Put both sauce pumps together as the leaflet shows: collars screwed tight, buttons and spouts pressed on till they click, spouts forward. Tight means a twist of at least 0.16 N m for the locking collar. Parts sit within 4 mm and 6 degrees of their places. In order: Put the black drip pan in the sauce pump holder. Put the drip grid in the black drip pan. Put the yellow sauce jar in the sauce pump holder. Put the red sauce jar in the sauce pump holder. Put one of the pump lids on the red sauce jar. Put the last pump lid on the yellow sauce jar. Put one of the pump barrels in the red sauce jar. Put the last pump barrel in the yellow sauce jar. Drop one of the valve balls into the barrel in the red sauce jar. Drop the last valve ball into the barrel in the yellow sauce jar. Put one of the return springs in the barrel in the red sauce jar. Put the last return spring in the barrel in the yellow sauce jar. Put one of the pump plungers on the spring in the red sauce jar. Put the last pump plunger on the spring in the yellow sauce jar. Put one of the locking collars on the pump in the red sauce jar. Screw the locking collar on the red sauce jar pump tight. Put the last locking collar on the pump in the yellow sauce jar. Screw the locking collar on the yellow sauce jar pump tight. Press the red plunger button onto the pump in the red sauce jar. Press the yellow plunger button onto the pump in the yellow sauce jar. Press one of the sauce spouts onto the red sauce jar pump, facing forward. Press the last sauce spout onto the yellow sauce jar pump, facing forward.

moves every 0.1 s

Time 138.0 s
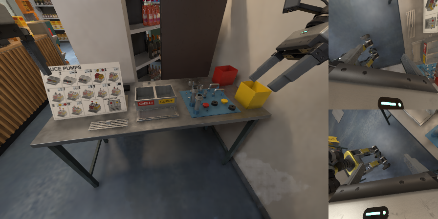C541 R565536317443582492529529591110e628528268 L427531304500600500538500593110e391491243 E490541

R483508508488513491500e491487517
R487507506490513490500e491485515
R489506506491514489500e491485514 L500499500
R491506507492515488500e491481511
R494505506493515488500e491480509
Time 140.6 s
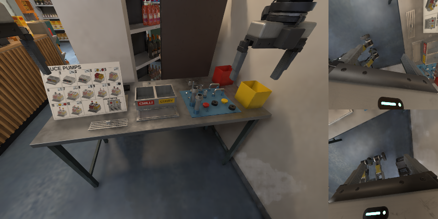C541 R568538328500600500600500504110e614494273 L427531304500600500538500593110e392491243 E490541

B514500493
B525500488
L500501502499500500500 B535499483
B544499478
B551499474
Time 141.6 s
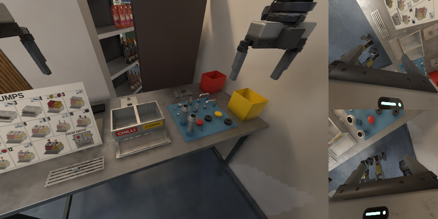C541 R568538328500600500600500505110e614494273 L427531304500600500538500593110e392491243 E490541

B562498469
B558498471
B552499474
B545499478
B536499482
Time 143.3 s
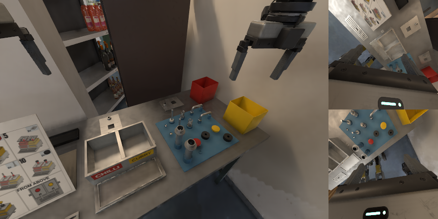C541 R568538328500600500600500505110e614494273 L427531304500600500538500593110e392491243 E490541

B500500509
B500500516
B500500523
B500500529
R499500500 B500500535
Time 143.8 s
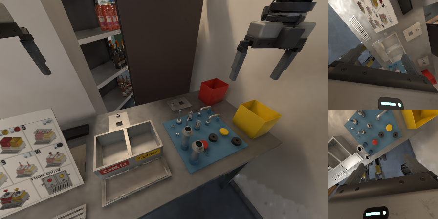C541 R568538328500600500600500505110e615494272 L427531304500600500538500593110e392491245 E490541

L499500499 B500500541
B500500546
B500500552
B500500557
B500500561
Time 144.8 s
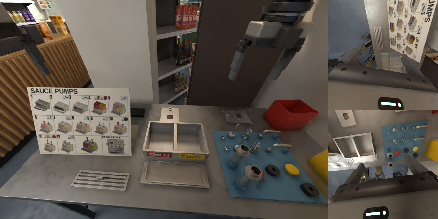C541 R567538328500600500600500505110e616494271 L427531304500600500538500593110e392491246 E490541

B500500580
L499500500 B500500582
B500500583
B500500583
B500500583
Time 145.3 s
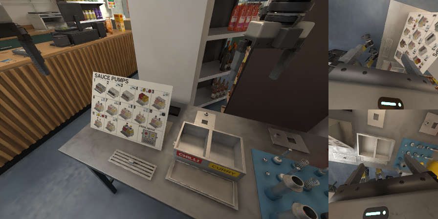C541 R567538328500600500600500505110e616494270 L427531304500600500538500593110e392491246 E490541

B501500582
B501500581
B500500579
B500500577
B500500575
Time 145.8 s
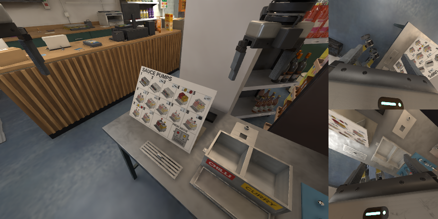C541 R567538328500600500600500505110e616494271 L427531304500600500538500593110e392491246 E490541

B500500572
B500500568
L501500500 B500500564
B501500559
B501500554
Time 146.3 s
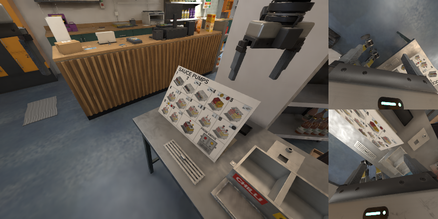C541 R567538328500600500600500505110e615494272 L427531304500600500538500593110e392491245 E490541

R501500500 B500500549
B500500544
B500500538
B500500532
B500500526
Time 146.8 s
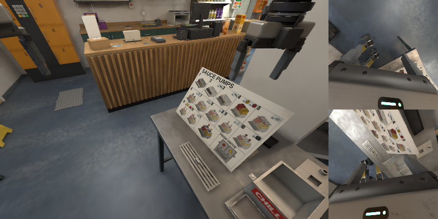C541 R567538328500600500600500505110e615494273 L427531304500600500538500593110e392491244 E490541

B500500520
R501500499 L501500501 B500500513
B500500507
hold
hold
hold
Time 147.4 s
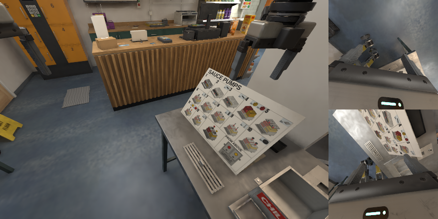C541 R568538328500600500600500505110e614494274 L427531304500600500538500593110e392491243 E490541

E491500
E469502
E438504
E405506
E379507
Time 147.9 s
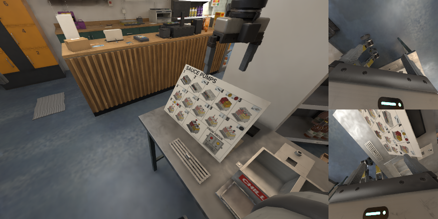C542 R544538339500600500596500526110e601494297 L412531285500600500516500599110e391491218 E477542

E363508
E358508
E366507
E386506
E417504
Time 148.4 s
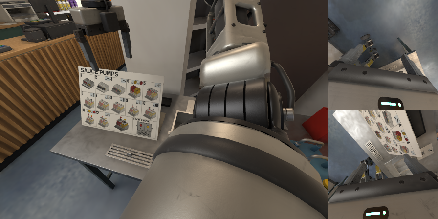C544 R459537337500600500554500584110e530493344 L397530209500600500446500584110e426490144 E435544

E452503
hold
hold
hold
hold
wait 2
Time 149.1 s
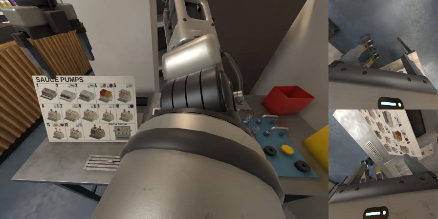C545 R442537328500600500539500592110e511493346 L402530191500600500433500574110e441490133 E426545

R499503508500507500460e500506503
R498507518500516500460e499514507
R497513531500529500460e498524512
R495518543500541500460e499525512
R496521550500547500460e500519508
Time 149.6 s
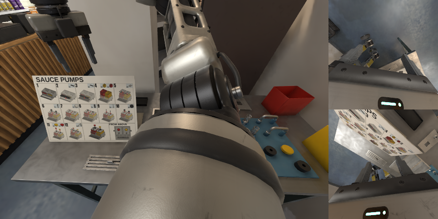C545 R440541338500600500567500574067e510501351 L402530191500600500433500574110e441490133 E426545

R497522551501548500500e500517506
R500522551501549500500
R504521550500549500500e500517506
R509521548500549500500e504515505
R514522546501550500500e506513504
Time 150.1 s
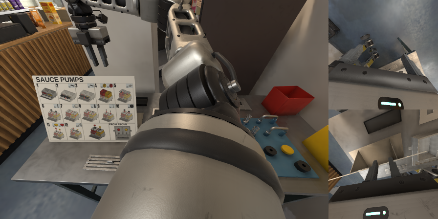C545 R441554369500600499598500480030e511510354 L402530191500600500433500574110e441490133 E426545

R520522544501550500500e509517505
R526522542501549499500
R531525540501548499500
R532530537501546500500
R529538532501541500500
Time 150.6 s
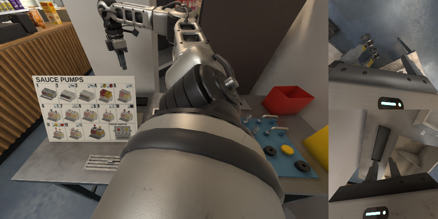C545 R456568392500600500542500409030e518519356 L402530191500600500433500574110e441490133 E426545

R525545527500534500500
R518551521500525500500
R513554514501518500500
R508551508501510500500
R504544504500505500500e494512501
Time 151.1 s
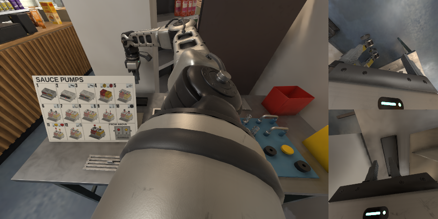C545 R465596402500600500499500400030e519526356 L402530191500600500433500574110e441490133 E426545

R500531502e495511501
R500520500
R500509500
hold
hold
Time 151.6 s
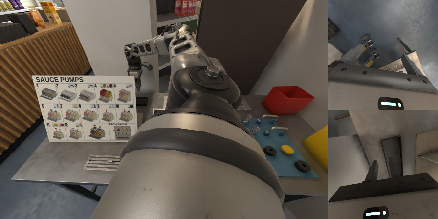C545 R466606402500600500498500400030e517529357 L402530191500600500433500574110e441490133 E426545

hold
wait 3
R500495500
R500491500
R500498500
R500507500
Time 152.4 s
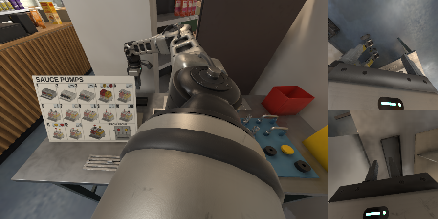C545 R465604402500600500498500400030e517529357 L402530191500600500433500574110e441490133 E426545

R500507500
R500503500
hold
R500500500
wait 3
R498506500
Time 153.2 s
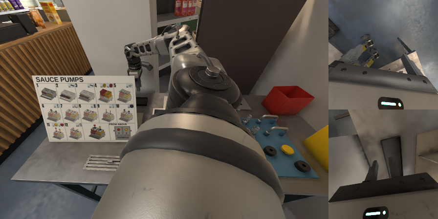C545 R466606402500600500498500400030e517529357 L402530191500600500433500574110e441490133 E426545

R495514500
R493525500
R491532500
R493531500
R497525500
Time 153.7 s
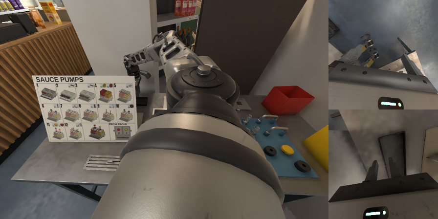C545 R462619402501600499498500400030e508534356 L402530191500600500433500574110e441490133 E426545

R500518500
R500511500
R500505500
hold
hold
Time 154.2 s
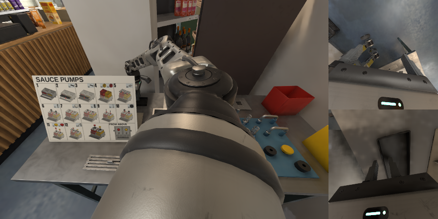C545 R462625402500600500498500400030e505537355 L402530191500600500433500574110e441490133 E426545

R500500500500500500470
hold
hold
hold
R500499500
R500491500
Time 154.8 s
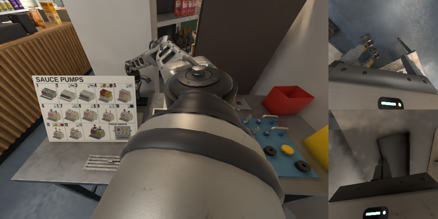C545 R462625402500600500498500400002e505537355 L402530191500600500433500574110e441490133 E426545

R500479500
R500463500
R500450500
R500442500
R500440500
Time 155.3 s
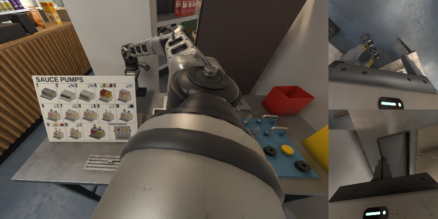C545 R462603402500600500498500400002e514529356 L402530191500600500433500574110e441490133 E426545

R500439500500500500500
R500439499e506484499
R499440498500499500500
R497442496500497500500
R492450488499491500500
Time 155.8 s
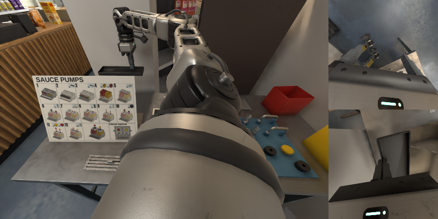C545 R462570402500600501500501400002e518521356 L402530191500600500433500574110e441490133 E426545

R486459479499483500500
R479472467500474500500
R474483457500468500500
R471490452500464500500
R470494451499463500500
